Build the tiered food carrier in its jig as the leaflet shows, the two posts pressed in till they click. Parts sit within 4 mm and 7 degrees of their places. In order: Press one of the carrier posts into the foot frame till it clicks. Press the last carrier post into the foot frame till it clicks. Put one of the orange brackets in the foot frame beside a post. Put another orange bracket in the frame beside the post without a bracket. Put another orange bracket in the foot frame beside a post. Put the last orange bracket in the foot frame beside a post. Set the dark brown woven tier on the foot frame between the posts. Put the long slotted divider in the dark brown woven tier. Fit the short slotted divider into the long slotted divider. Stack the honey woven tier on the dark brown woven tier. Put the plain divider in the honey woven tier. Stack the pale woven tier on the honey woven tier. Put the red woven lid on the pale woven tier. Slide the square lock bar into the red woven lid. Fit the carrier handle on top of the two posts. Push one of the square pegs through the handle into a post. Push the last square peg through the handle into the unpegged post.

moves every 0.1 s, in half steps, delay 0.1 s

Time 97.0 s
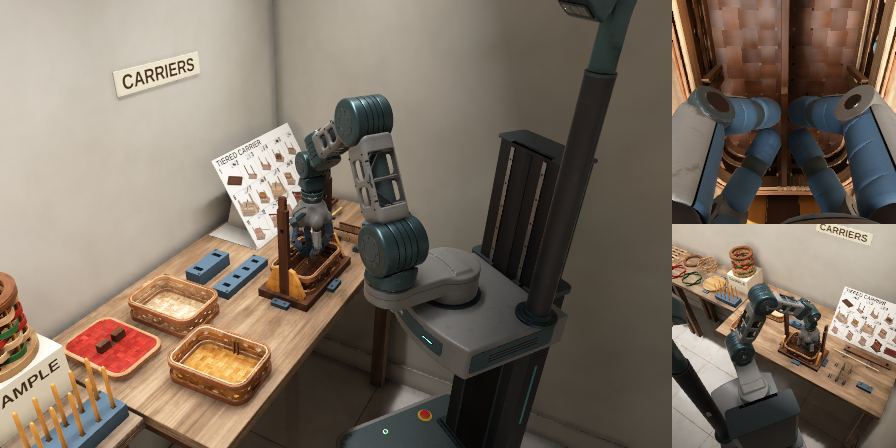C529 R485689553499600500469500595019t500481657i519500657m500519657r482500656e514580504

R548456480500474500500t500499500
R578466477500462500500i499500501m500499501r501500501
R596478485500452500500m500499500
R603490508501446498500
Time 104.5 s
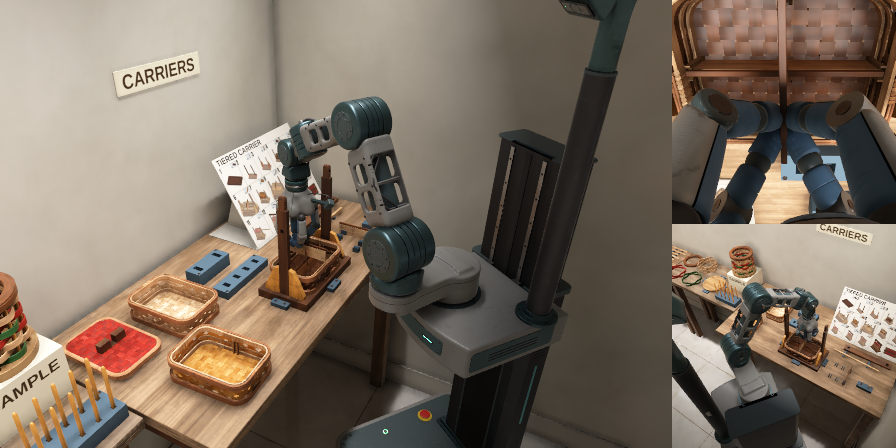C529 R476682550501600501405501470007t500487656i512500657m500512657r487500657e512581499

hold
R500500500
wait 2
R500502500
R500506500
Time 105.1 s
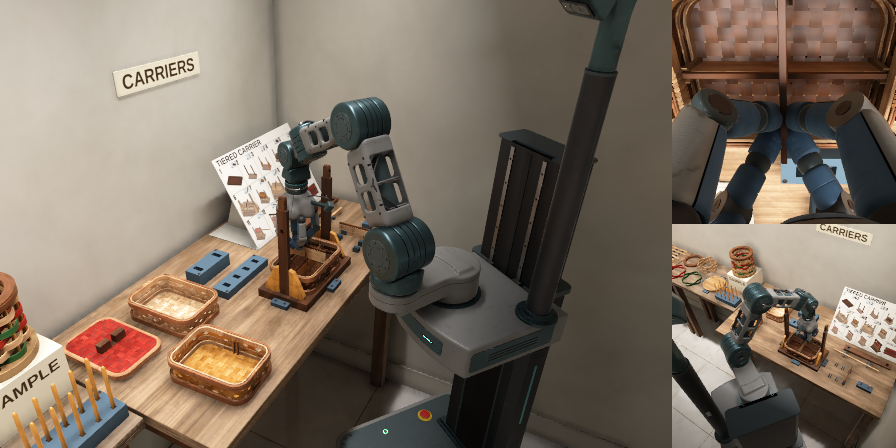C529 R476683550501600501405501470007t500487656i512500657m500512657r487500657e512581499

R500512500
R500516500
R501520498
R500522500t500510495m499481488r521500487
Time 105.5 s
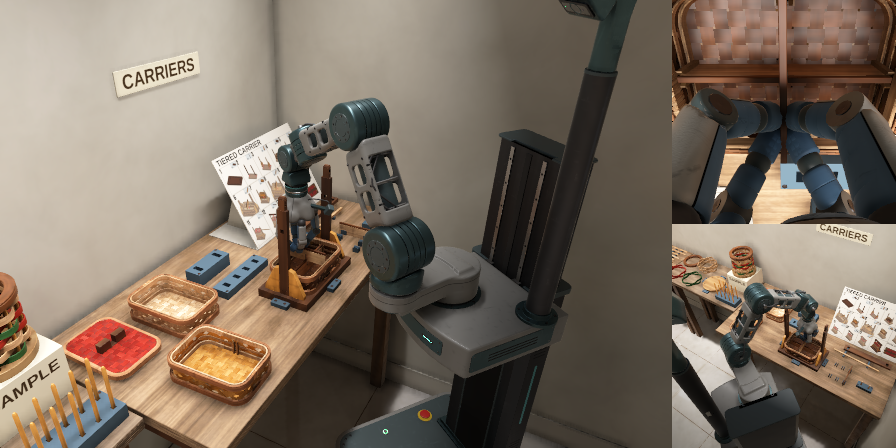C529 R476686550501600501405501470007t500487656i512500657m500512657r487500657e511582500

R500522500
R500520500
R500512500500500500500
hold
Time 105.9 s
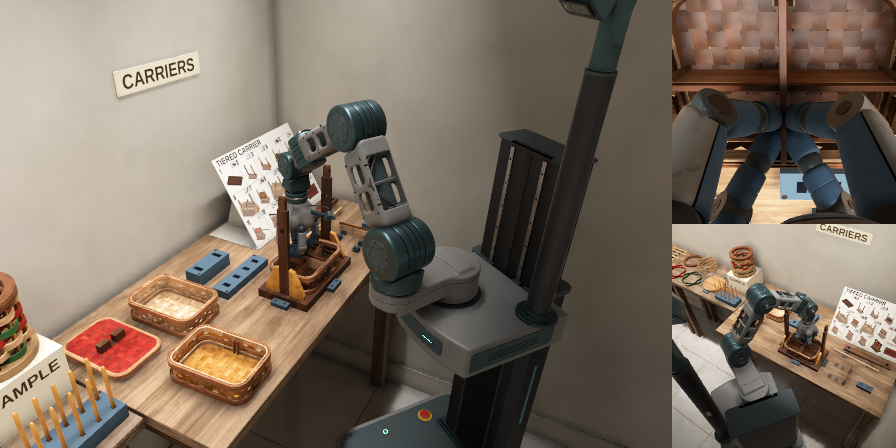C529 R476690550501600501405501470007t500487656i512500657m500512657r487500657e510583502

hold
hold
R500510500
R500518500
R500518500
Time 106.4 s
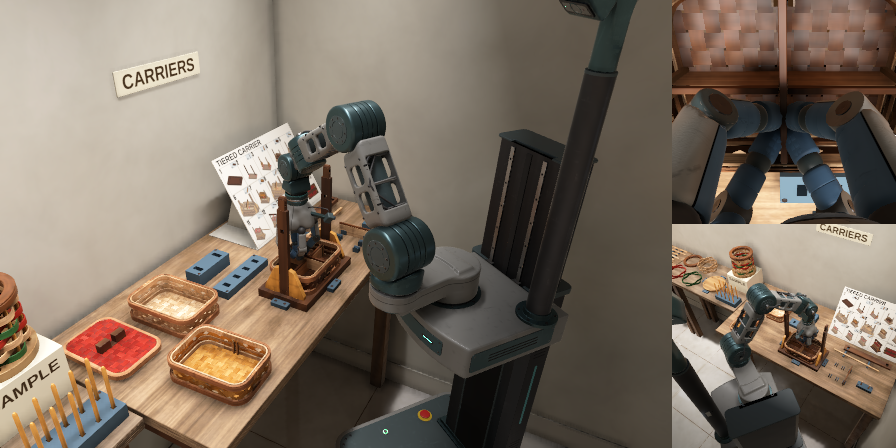C529 R476692550501600501405501470007t500487656i512500657m500512657r487500657e510584502

R500514500
hold
hold
hold
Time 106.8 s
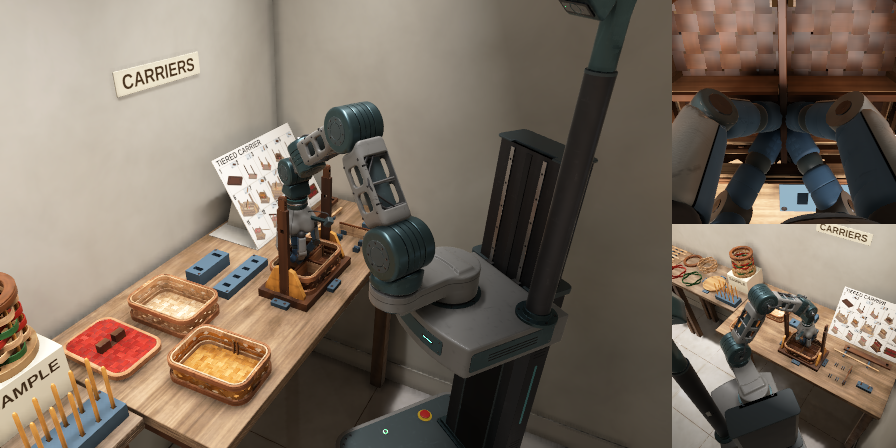C529 R476694550501600500405501470007t500487656i512500657m500512657r487500657e509585503

Rt500505498i490500495m499490495r511500495
R500496500t500501500i499500500m500501500r499500500
R500486500t500498500i502500500m500502500r498500500
R500474500t500496500i504500500m500504500r496500500
R500460500t500489500i512500499m500511500r488500499
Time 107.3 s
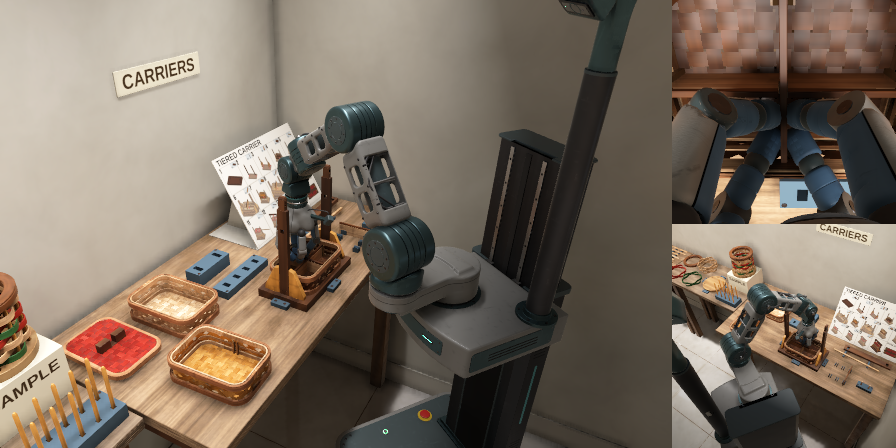C529 R476692550501600501405501470011t500485656i515500658m500515657r485500658e509584503

R496450500500498500500t500475500i527500498m500526499r474500498
R476450496500486500500t500465501i536500499m500534500r465500499
R452458490498474499500t500463501i538500500m500538500r462500500
R422468484498460499500t500473500i529500500m500530500r471500500
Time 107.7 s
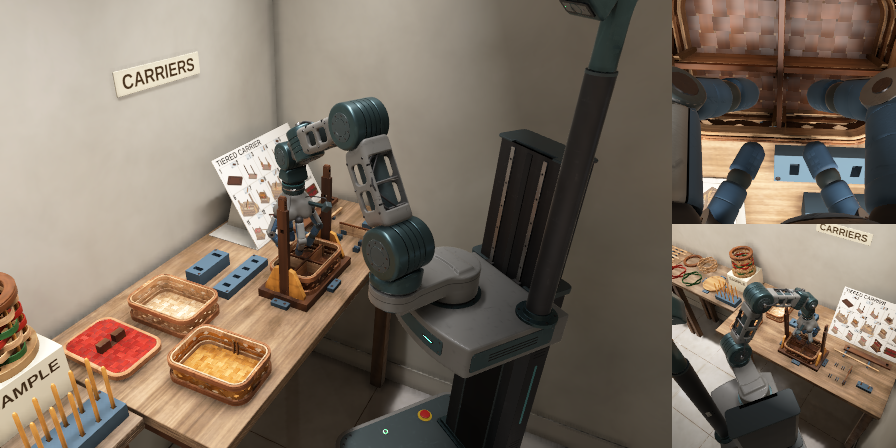C529 R472682550501600501407501463067t500456657i542500657m500541657r458500657e511581500

R402480475498450499500r482500500
R398492460500442500500
R405502441500438500500t500498500
R423508421499436502500e470518468
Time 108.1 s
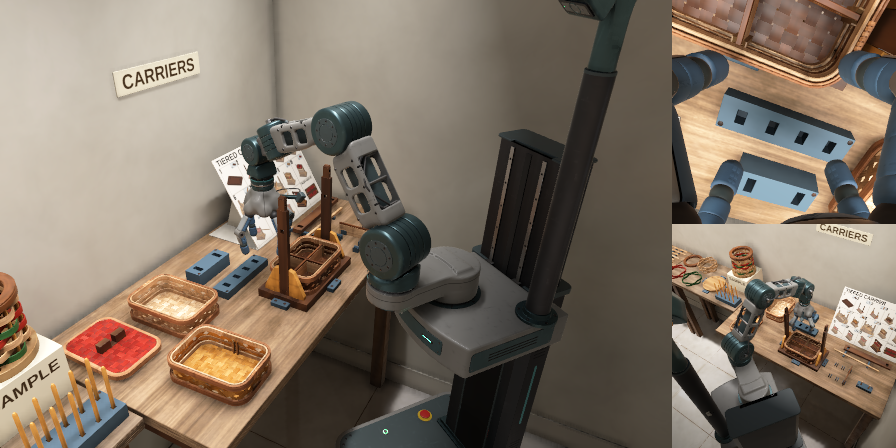C529 R453678543502600500427501431110t500435657i564500657m500565657r435500657e503584499

R442510407499436502500
R460510397499438502500
R470510393499440502500
R480510391499444502500
